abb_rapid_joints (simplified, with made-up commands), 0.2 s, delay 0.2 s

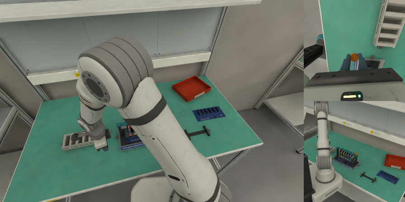R joints -53 31 120 -1 29 -57, 331 363 108, 0 -1 -100, 93 36 0, 23. Torso joints 564. Base. Camera 3 146 775, 68 -4 -73, -5 -100 0
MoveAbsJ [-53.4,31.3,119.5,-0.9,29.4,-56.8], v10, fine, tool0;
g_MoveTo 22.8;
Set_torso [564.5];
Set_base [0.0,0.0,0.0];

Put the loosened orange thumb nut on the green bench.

MoveAbsJ [-56.2,40.8,119.5,-1.3,20.2,-35.3], v200, fine, tool0;
g_MoveTo 0.0;
